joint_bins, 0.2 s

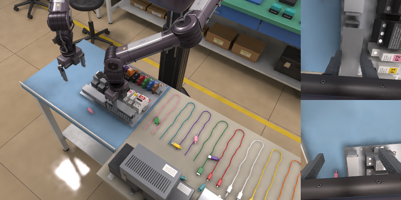R joints 84 35 -106 77 -70 -1 43, 539 -215 932, 0 0 -100, -100 0 0, 110. L joints 80 10 -110 63 -66 0 -126, 538 56 887, 1 0 -100, -100 1 -1, 36. Torso joints 848. Base. Camera 1030 537 1813, -51 -32 -80, -57 82 4

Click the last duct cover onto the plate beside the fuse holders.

128 128 128 128 128 128 128 255 125 124 126 120 131 129 125 0 128 128 128 128
